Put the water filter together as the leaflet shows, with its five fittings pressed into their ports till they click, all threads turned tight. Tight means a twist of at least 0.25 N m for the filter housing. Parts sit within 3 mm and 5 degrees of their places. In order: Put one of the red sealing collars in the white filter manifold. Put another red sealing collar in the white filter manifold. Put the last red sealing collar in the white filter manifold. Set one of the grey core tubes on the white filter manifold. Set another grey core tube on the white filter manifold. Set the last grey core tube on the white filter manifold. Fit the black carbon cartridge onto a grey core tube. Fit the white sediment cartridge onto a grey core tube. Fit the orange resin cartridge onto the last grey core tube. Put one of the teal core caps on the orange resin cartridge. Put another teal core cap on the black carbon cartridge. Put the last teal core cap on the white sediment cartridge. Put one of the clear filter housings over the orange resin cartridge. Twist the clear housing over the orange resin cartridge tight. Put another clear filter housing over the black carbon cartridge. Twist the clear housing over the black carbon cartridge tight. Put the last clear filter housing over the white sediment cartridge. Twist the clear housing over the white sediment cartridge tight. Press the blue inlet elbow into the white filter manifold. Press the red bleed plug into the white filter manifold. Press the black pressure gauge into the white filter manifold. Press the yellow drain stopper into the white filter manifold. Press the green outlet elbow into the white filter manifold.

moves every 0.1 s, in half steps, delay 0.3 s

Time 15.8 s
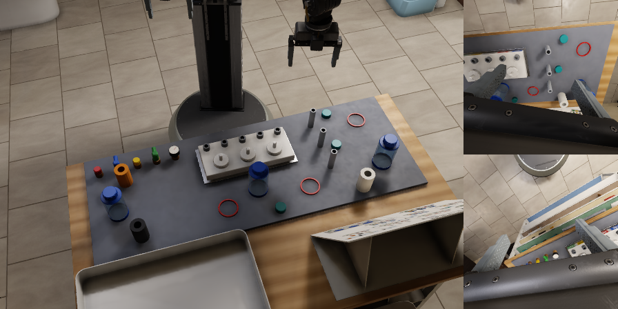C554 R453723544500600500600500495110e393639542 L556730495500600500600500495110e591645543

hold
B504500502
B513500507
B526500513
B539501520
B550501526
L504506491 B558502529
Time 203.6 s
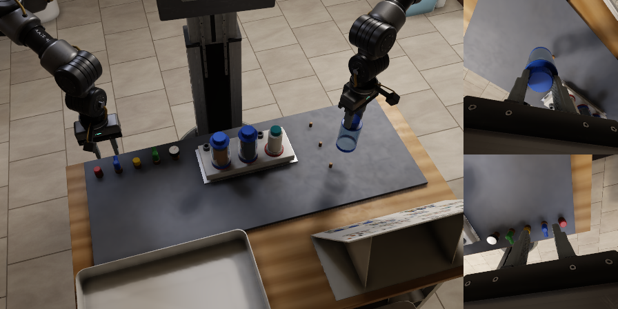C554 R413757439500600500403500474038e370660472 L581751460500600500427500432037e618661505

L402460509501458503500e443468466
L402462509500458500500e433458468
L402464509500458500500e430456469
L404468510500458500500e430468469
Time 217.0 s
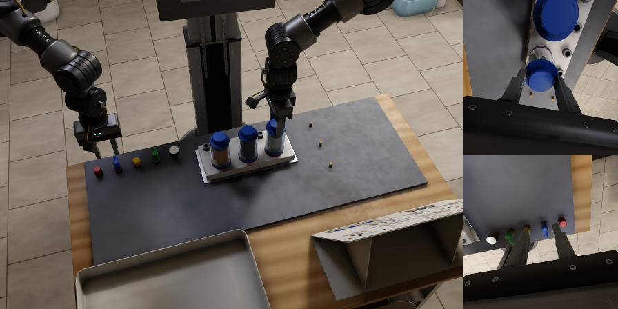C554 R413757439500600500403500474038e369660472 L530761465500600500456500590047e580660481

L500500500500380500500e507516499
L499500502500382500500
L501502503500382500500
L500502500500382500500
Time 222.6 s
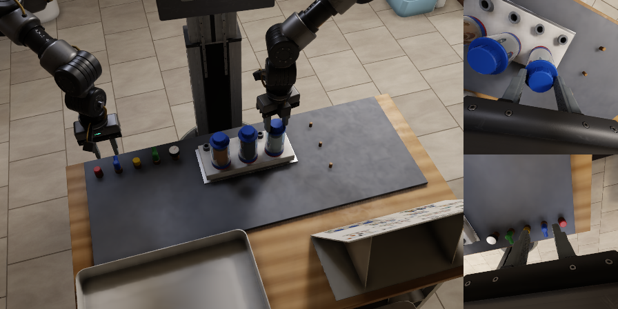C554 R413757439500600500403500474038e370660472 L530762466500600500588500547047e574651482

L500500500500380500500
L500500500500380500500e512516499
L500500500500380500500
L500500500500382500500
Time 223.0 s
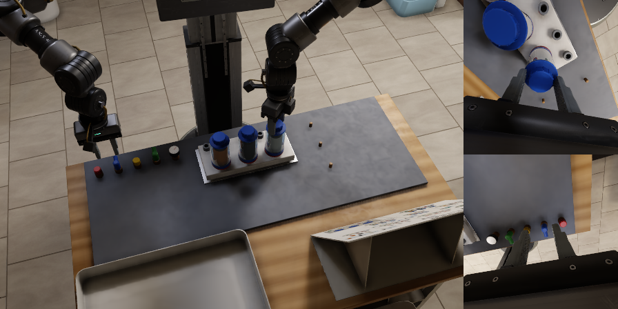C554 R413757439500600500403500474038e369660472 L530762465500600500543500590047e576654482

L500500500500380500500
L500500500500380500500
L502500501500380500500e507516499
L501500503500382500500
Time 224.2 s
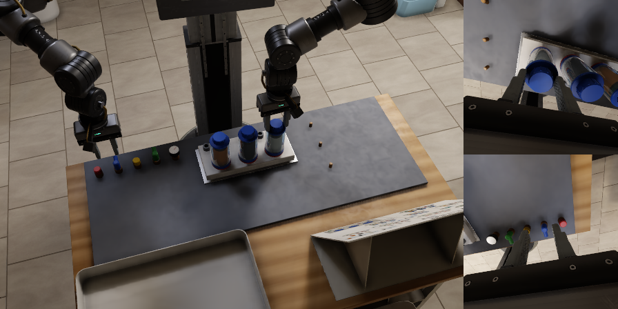C554 R413757439500600500403500474038e370659472 L531762465500600500407500462047e582665481

L502500501500380500500e496492500
L500498500500382500500
L499498502500382500500
L499502502500380500500e498502499
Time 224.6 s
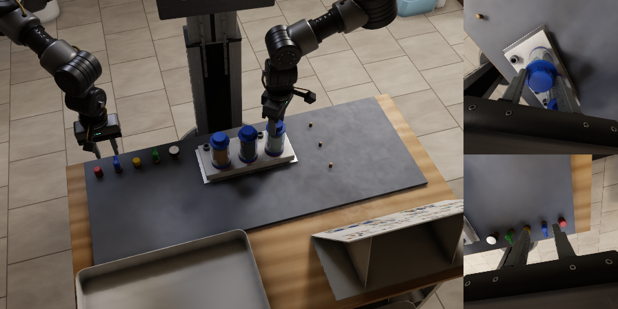C554 R413757439500600500403500474038e370660472 L531762465500600500472500404047e583667481

L500500500500380500500e494488499
L500500500500386500485
L500500500500410500500
L502500501500442500500
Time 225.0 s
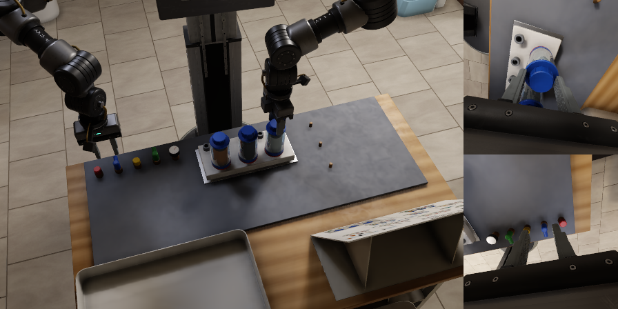C554 R413757439500600500403500474038e370659472 L530762466500600500541500409047e584668481

L502500501500478500500
L502500501502508501500
L500500500502552501500e496488500
L500500500500588500494
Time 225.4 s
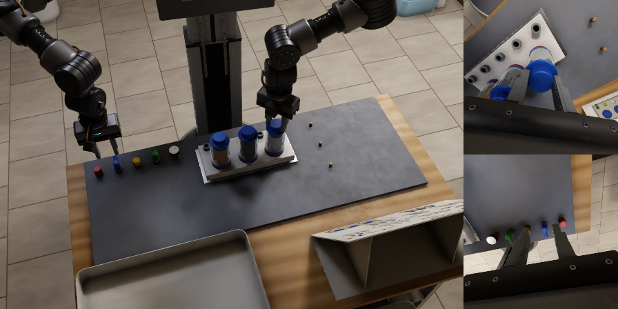C554 R413757439500600500403500474038e370659472 L530762465500600500587500450037e584669481

L500500500500608500500
L500500500500612500500
L502500501500614500500e491478500
L502500501500612500500
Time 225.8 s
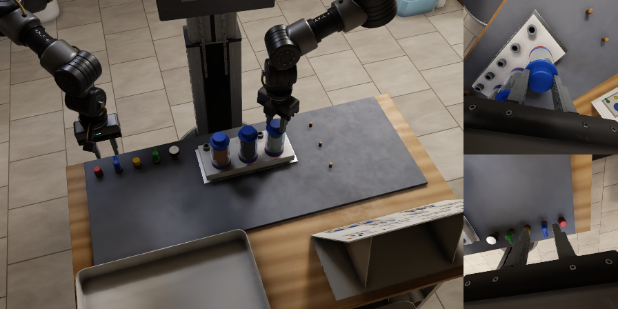C554 R413757439500600500403500474038e369660472 L530762465500600500562500422037e583666481

L502498501500612500500
L502498501500612500500
L502498501500614500500e489478500
L502498501500614500500
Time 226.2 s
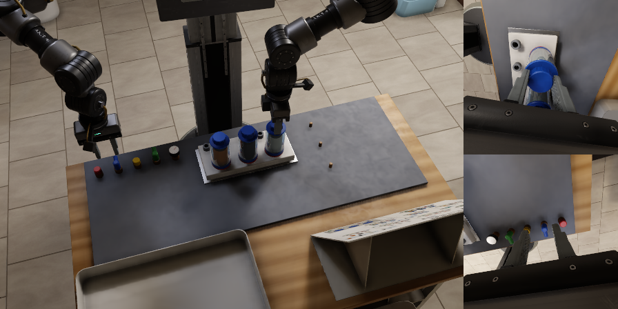C554 R413757439500600500403500474038e369660472 L530762465500600500492500400037e581663481

L500498500500614500500
L500498500500612500500
L500498500500612500500e487478501
L500498500500612500500
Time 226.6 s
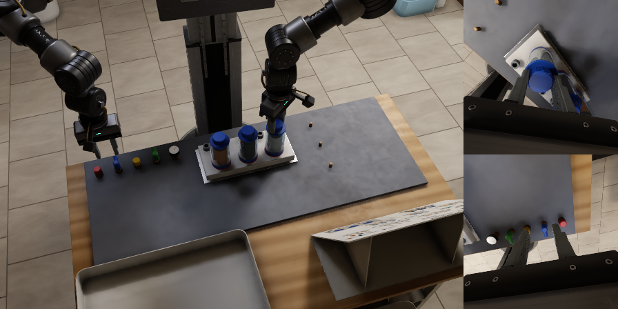C554 R413757439500600500403500474038e370660472 L530762465500600500425500434037e579659481

L500498500500614500500
L500498500500612500500e487478501
L500498500500612500500
L500498500500612500500e495490502
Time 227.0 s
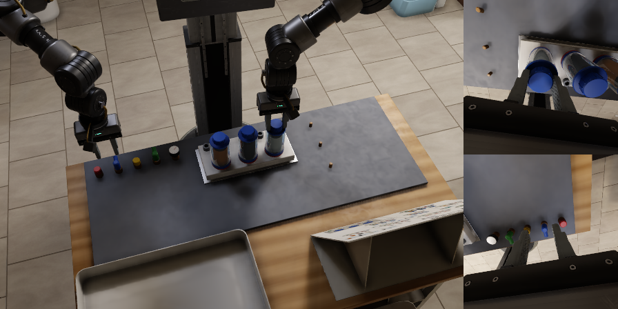C554 R413757439500600500403500474038e370660472 L530762465500600500400500503037e577656481

L500498500500612500500e504500502
L500498500500614500500
L500498500500612500500
L500498500500610500500e504502500
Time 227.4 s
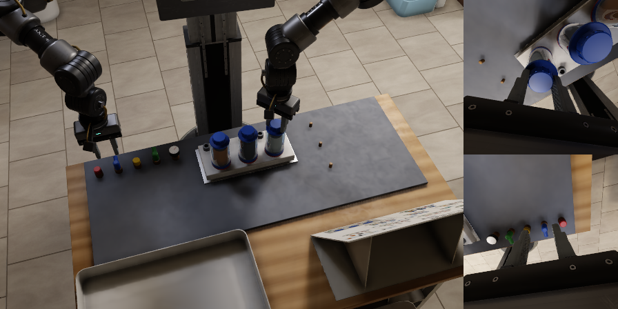C554 R413757439500600500403500474038e369660472 L530762465500600500429500571037e576654482

L500498500500594500500
L500498500500576500500
L500498500500556500500
L500498500500540500505
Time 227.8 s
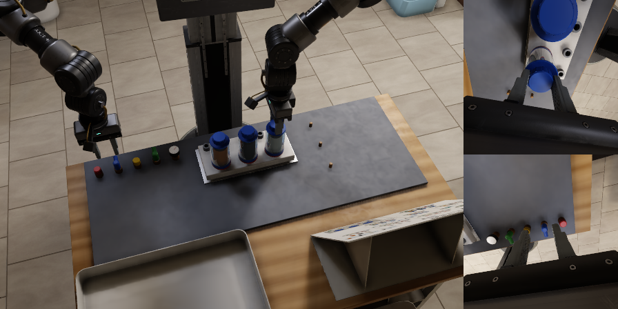C554 R413757439500600500403500474038e370660472 L530763465500600500487500599037e575653481

L500498500500524500504
hold
hold
hold
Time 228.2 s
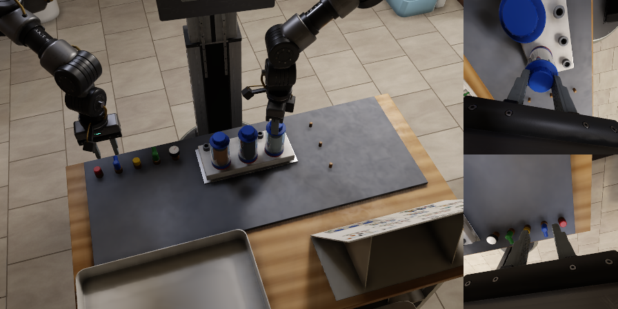C554 R413757439500600500403500474038e370660472 L530762465500600500528500596037e575653481

hold
hold
L502498501500504500513
hold
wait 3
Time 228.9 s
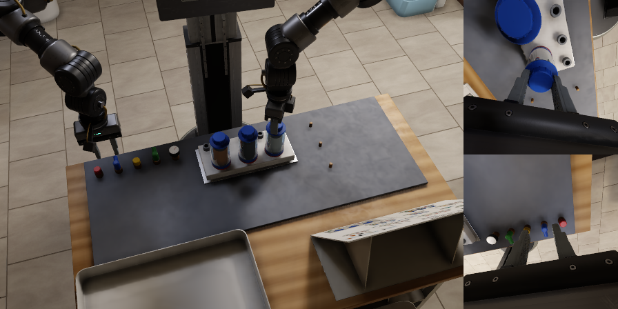C554 R413757439500600500403500474038e370660472 L530762465500600500530500595038e575653481

hold
L500500500500458500500
L500500500500418500500
L500500500500392500500
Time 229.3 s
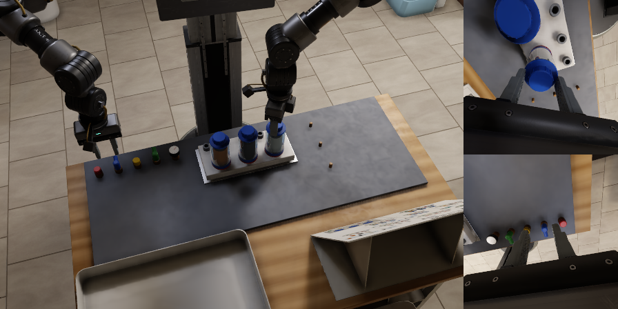C554 R413757439500600500403500474038e370660472 L531762465500600500531500595050e575653481

L500500500500392500500e511516500
L499500502500390500500
L499496502500396500500
L500474500500430500500
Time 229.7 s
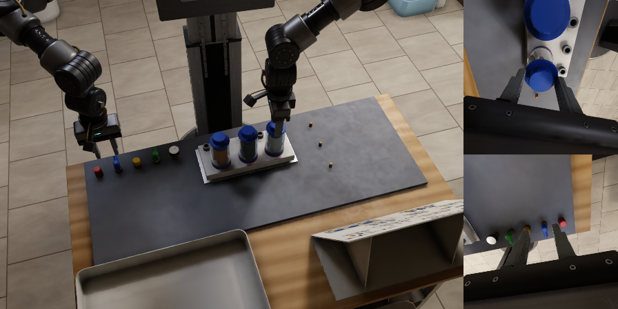C554 R413757439500600500403500474038e370660472 L531762465500600500471500596050e577656481

L508454501500466500500
L531452509498478499500
L559468519500470500500e555472529
L579482524500462500500
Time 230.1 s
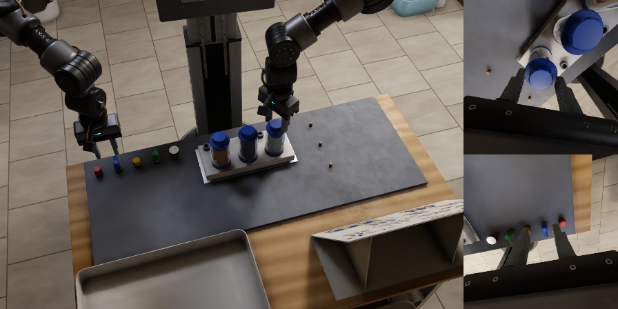C554 R413757439500600500403500474038e369660472 L531759465500600500429500571050e579657482

L586488523500458500500
L585492524500458500500
L584492524500458500500
L584492524500458500500
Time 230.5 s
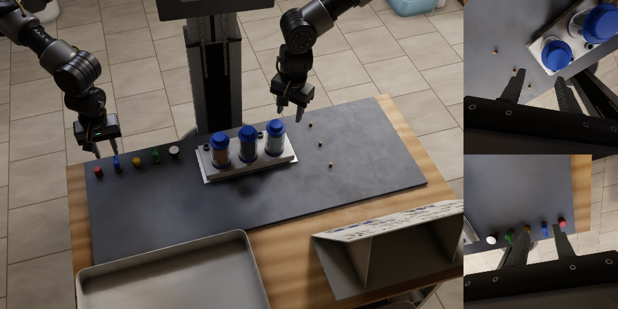C554 R413757439500600500403500474038e369660472 L544753469500600500414500551050e593652489

L584494524501458498500e569496552
L585494524501456498500e566496553
L585496524500458500500e565498557
L585496524500458500500
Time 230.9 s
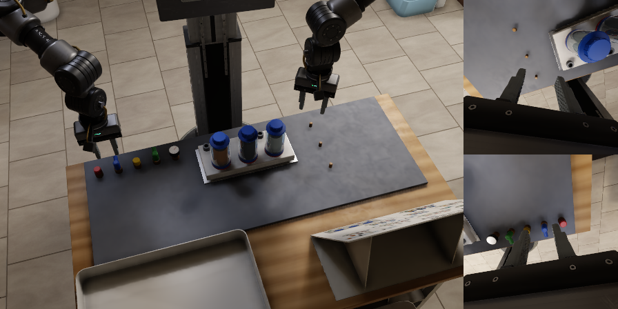C554 R413757439500600500403500474038e369660472 L560752474500600500403500525050e607652498

L585500526502458501500
L581500525500458500500e561524564
L575502522501460498500e556530562
L558504517501470498500e539524546
